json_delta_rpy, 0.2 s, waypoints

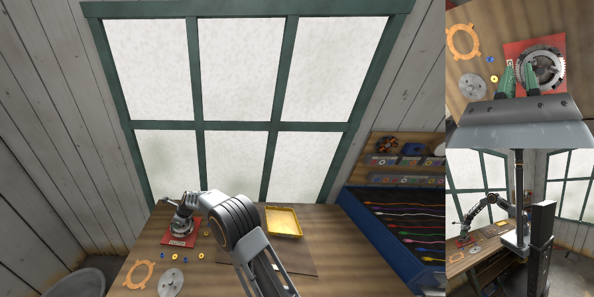R 502 418 117, 5 50 -87, 100 -9 1, 20. Base. Camera 31 170 771, 89 3 -46, 4 -100 0

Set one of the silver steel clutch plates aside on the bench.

{"arm": {"position": {"x": 0.2, "y": 0.1, "z": -2.2}, "rotation": {"roll": 0.0, "pitch": -0.1, "yaw": -0.1}}}
